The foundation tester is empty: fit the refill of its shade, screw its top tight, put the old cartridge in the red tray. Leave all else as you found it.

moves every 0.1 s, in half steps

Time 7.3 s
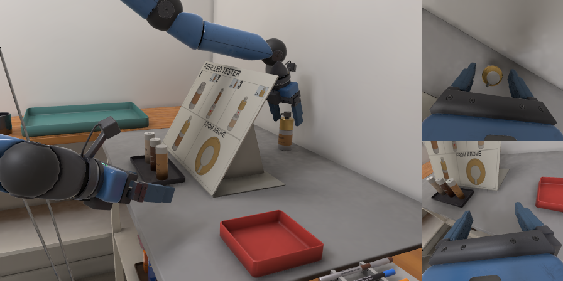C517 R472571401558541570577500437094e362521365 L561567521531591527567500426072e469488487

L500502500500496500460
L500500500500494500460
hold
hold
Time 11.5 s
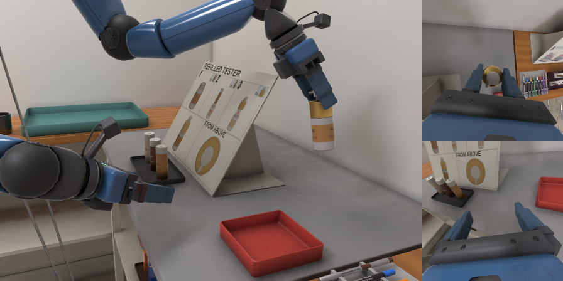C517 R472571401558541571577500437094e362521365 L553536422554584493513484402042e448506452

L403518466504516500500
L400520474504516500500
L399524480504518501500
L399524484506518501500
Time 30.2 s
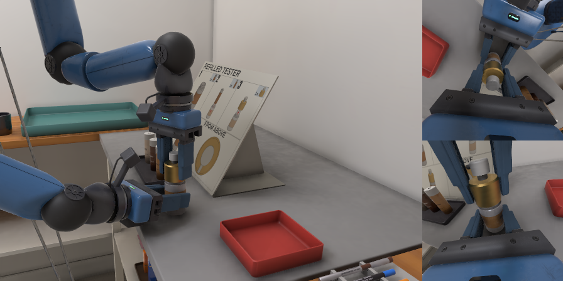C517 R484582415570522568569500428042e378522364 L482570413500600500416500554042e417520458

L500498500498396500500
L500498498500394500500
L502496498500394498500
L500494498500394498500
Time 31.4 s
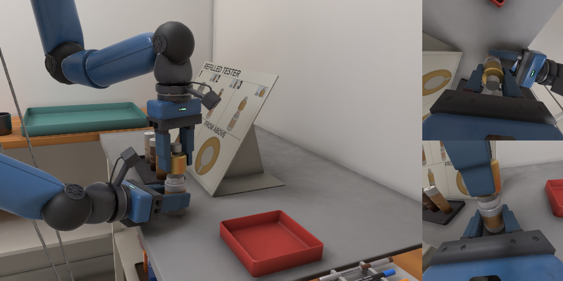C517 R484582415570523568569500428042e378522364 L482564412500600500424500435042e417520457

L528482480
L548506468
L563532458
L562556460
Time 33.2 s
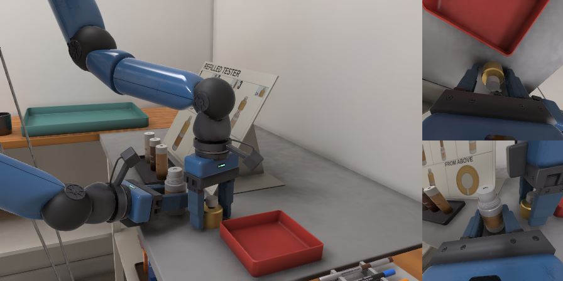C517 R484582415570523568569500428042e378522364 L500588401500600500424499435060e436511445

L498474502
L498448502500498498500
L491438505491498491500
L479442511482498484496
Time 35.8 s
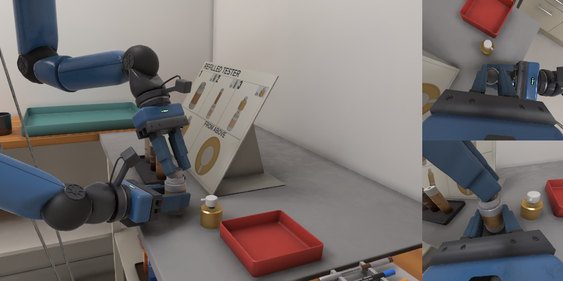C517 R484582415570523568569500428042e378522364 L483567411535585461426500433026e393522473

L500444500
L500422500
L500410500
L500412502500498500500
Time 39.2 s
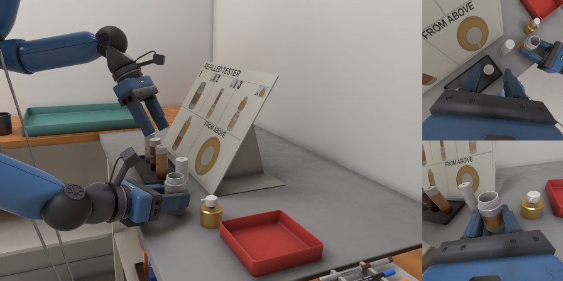C517 R484582415570523568569500428042e378522364 L467558453547586478459500409050e361513474

L490506513
L497502504
hold
hold
L514520496
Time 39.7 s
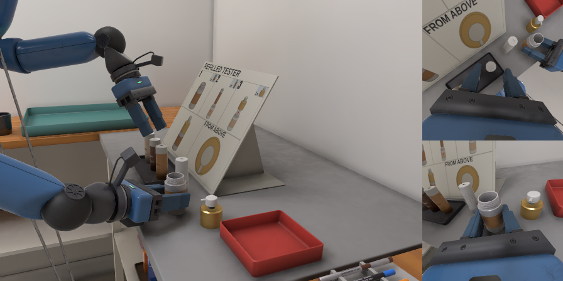C517 R484582415570523568569500428042e378522364 L466559454547586479460500408050e359513473

L523540493500502500500
L525542493
L521534493500502500500
L513522494
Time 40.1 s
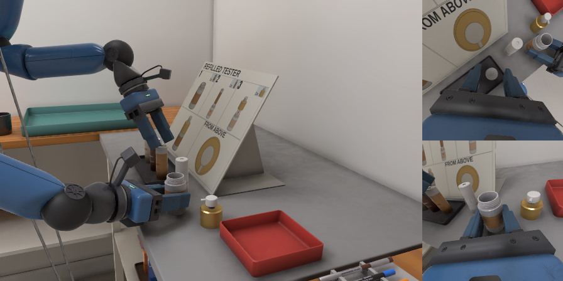C517 R484582415570523568569500428042e378522364 L471567452547586479458500409050e364515473

L506510497500500498460
L500502500500498500460
L498500502500494500460
hold
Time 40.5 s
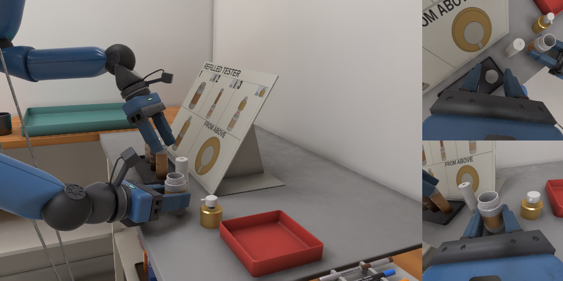C517 R484582415570523568569500428042e378522364 L472569452547586480460500408046e365515474

L500500500500498500460
L500498500500500500468
hold
hold
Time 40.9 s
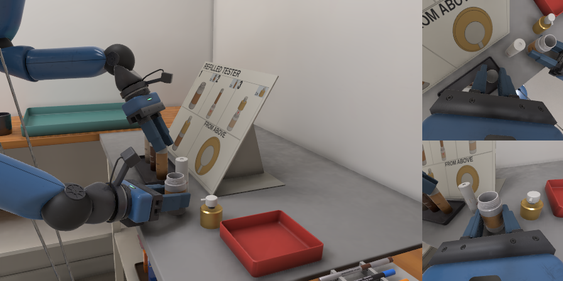C517 R484582415570523568569500428042e378522364 L472569452547586480461500408027e365515474

hold
hold
L500474498
L501444496
L504426485500506500500
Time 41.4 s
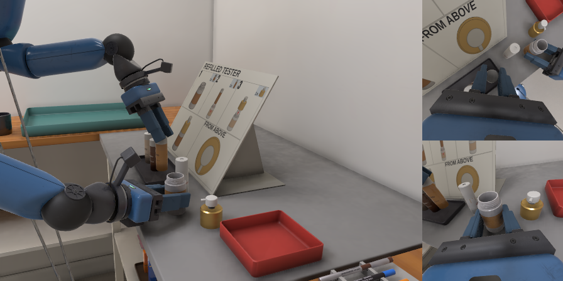C517 R484582415570523568569500428042e378522364 L472561452548586480460500408027e365515474

L508418469500514500500
L514426448500518500500
L519440429500522500500
L524454416498526500500
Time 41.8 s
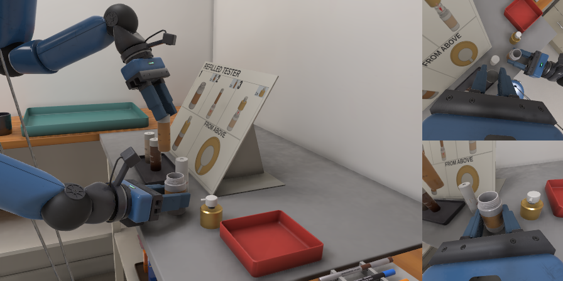C517 R484582415570523568569500428042e378522364 L476546439544586473447501415027e374518477

L525468410498526502500
L527482406500526502500
L525492406500526500500
L522506415498524500500
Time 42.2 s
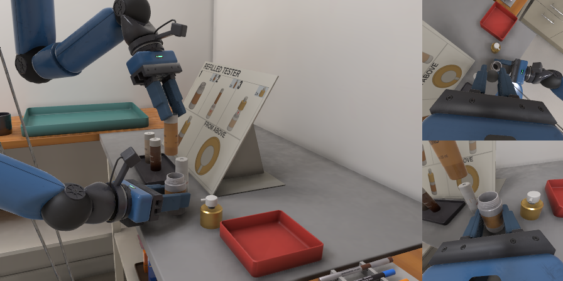C517 R484582415570523568569500428042e378522364 L481542419538586466432501427027e392522474

L517518429498520500500
L511526456498512500500
L506528481498506500500
L501518496
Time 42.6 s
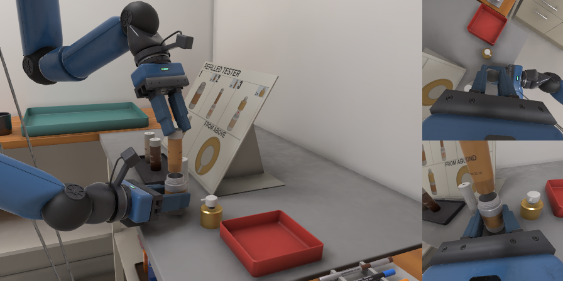C517 R484582415570522568569500428042e378522364 L484548411534586462426499433027e397522471

hold
L500502502
hold
hold
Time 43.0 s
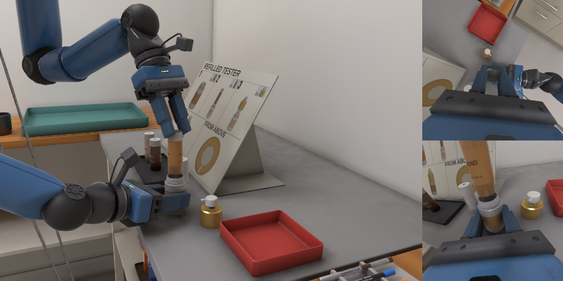C517 R484582415570523568569500428042e378522364 L484548411534586462426499433027e397522471

L500504500
L500508500
L500510500
L500510500
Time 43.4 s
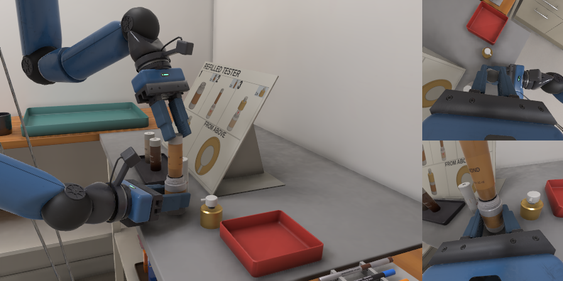C517 R484582415570523568569500428042e378522364 L484550411534586462426499433027e397522471

L500510500
L500508500
hold
hold
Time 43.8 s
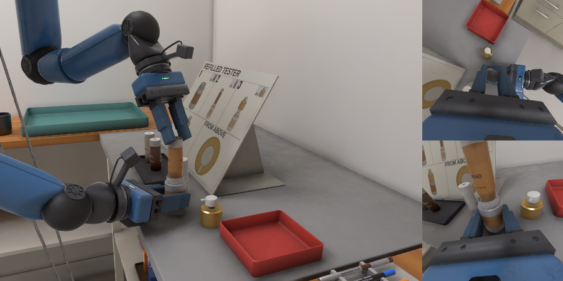C517 R484582415570523568569500428042e378522364 L484552411534586462426500433027e396522472

L500520500
L500544500
L500554500500500498500
L500552500
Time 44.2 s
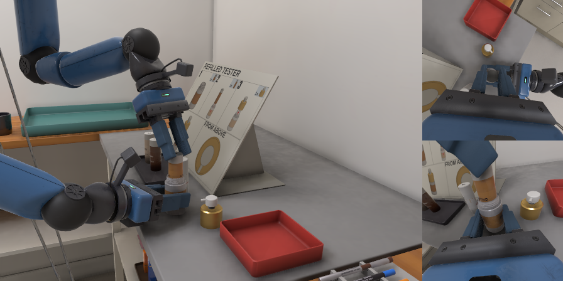C517 R484582415570523568569500428042e378522364 L484561411535586462426500433027e395522473

L500542500
L500530500
L500518500
L500510500500500500523
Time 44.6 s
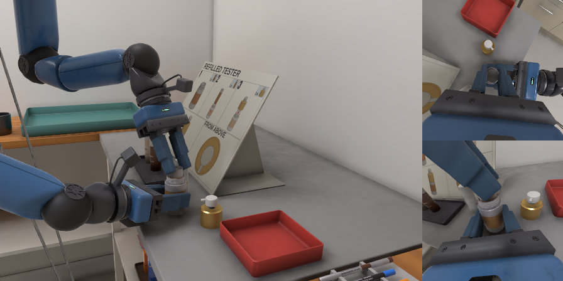C517 R484582415570523568569500428042e378522364 L484567411535586462426500433027e394522473

hold
L500502500
hold
hold
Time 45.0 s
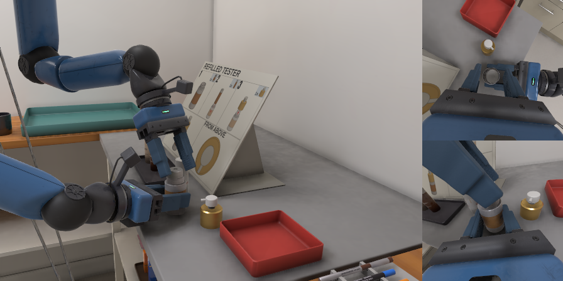C517 R484582415570523568569500428042e378522364 L484568411535585462426500433050e394522473

hold
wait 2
L502484500502500502500
L506470497504500503504
L517480490511502511500
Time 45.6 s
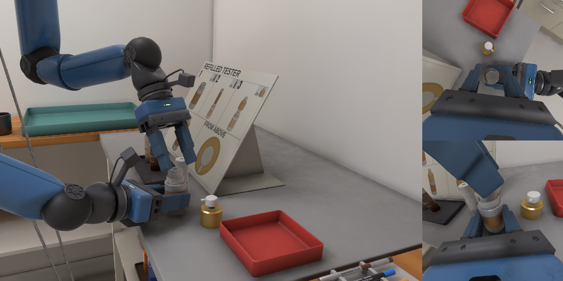C517 R484582415570523568569500428042e378522364 L485564410533587464426500433050e396522472

L526500483518502516508
L535512477523500519500
L537518475525500523506
L537520475527502523500
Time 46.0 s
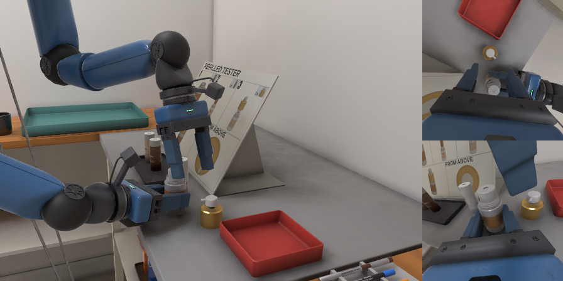C517 R484582415570523568569500428042e378522364 L492567405518596480425500433061e412521462

L535520477527502523503
L532522478523502521500
L528522482520502518500
L519520488516500514500
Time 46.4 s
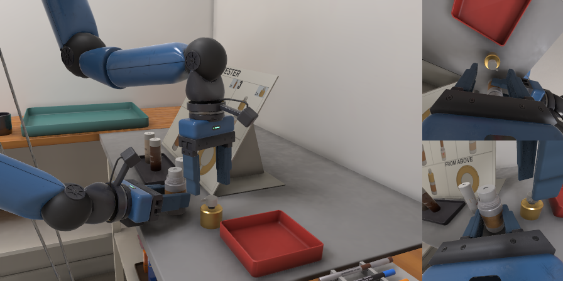C517 R484582415570523568569500428042e378522364 L499572401503600496424500434064e430515449

L511516493511500509500
hold
hold
L500500500500500500500
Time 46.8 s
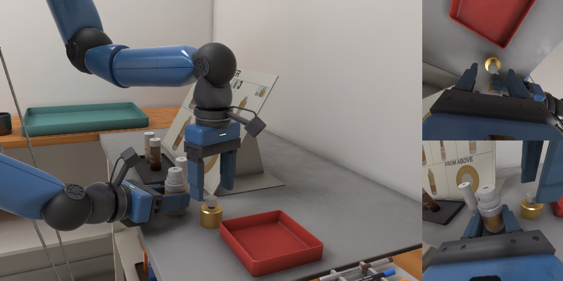C517 R484582415570523568569500428042e378522364 L500574401500600500424500434064e434512446

hold
hold
L500518500500498500500
L498538500500498500497
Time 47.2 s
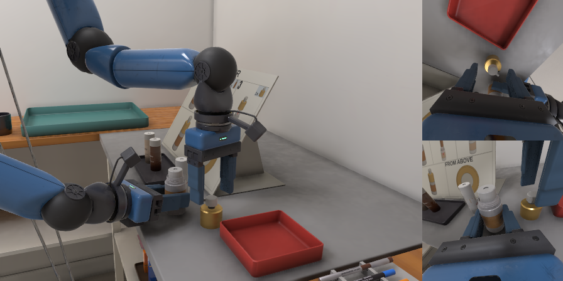C517 R484582415570523568569500428042e378522364 L500577401500600500425500434064e434512446

L498546500500498500500
L500546500500496500500
L500538500
L500528500
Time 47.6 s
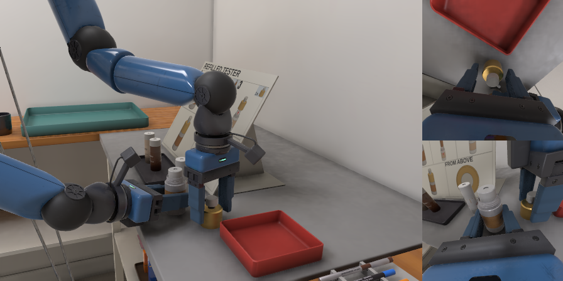C517 R484582415570523568569500428042e378522364 L500586401499600500426500432061e436511445

L500516498
L500508500500500498460
L500502500500502498460
L500502500500506500460
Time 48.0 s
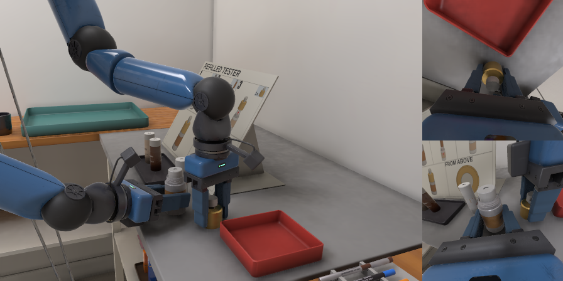C517 R484582415570523568569500428042e378522364 L500588400500600500425500433042e436511445

L500500500500504500490
L500500500500502500490
L500500500500500500490
hold
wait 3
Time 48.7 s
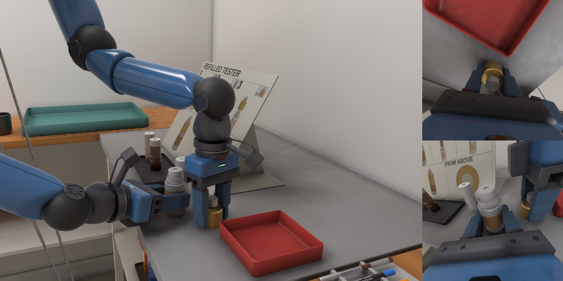C517 R484582415570523568569500428042e378522364 L500588400500600500425500434042e436511445

L500470500
L498440502
L489418507
L476410517
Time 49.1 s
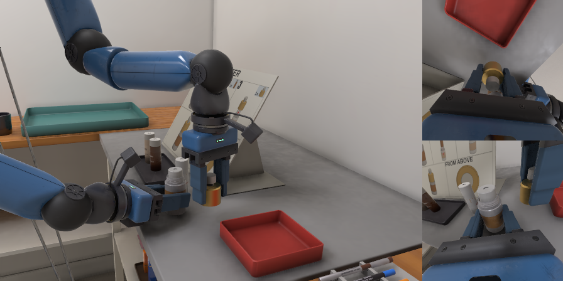C517 R484582415570522568569500428042e378522364 L498574402501600500425501434042e433513447

L457416529
L442434539
L437458542
L442480539
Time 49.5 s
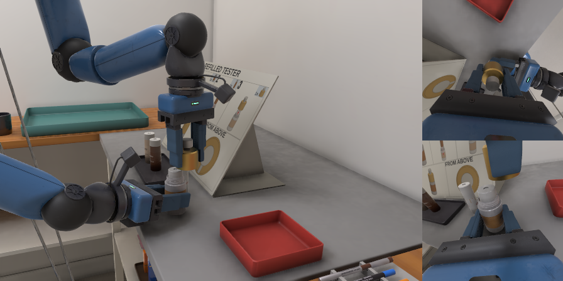C517 R484582415570523568569500428042e378522364 L486561410501600500425501434042e423518454

L459504529
L478518517
L491514507
hold
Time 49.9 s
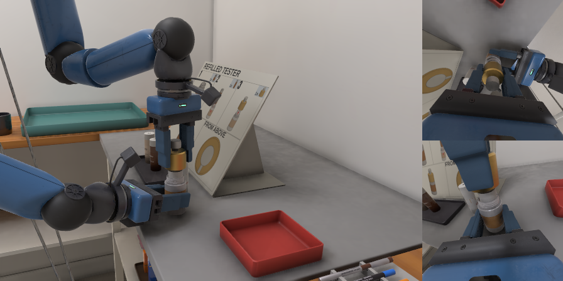C517 R484582415570523568569500428042e378522364 L482564413500600500425500434042e417520458

hold
hold
L500508498
L500516498
L500520500
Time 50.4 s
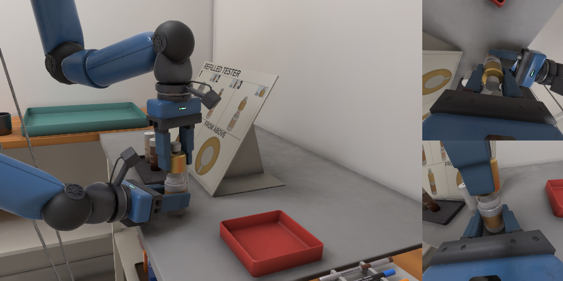C517 R484582415570523568569500428042e378522364 L482565413500600500425500434042e417520458

L500518500498504500500
L498512500498518500500
L500506500500530500500
L502504500500536500500
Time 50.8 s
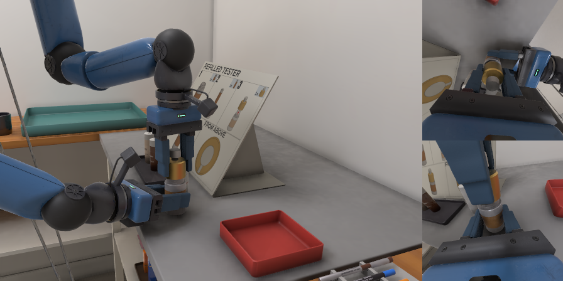C517 R484582415570523568569500428042e378522364 L482568413500600500417500444042e417520458

L502502498500538500500
L500500498500538500500
L500498498500538500500
L498498498500538498500
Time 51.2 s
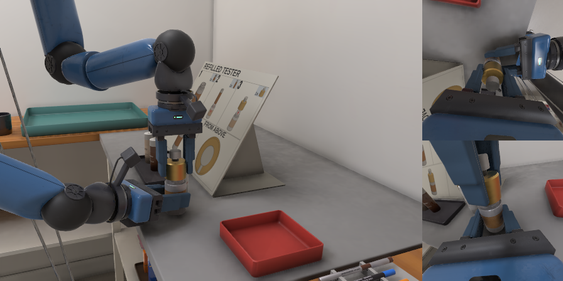C517 R484582415570522568569500428042e378522364 L482569412500600500404500470042e417520458

L496500500500538498500
L498500502500538500500
L500500502500538502500
L500500502500538502500
